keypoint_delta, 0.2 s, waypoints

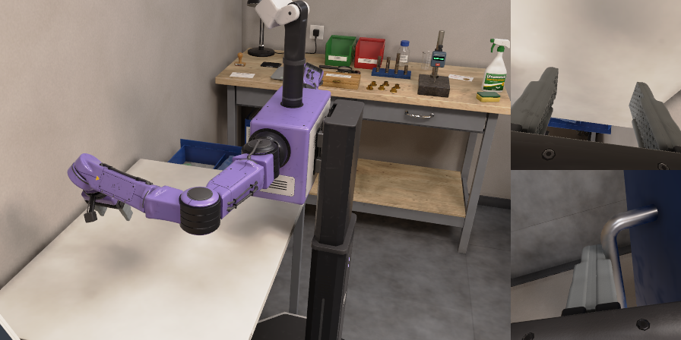R 125 1112 2261, -18 98 -11, -29 -16 -94, 0. L -381 821 1317, 14 86 48, -96 0 29, 71. Base. Camera 1159, 1 46 89, 100 -2 0

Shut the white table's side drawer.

R485502453499500491499498491 L499500499501500499501500499 B500500500
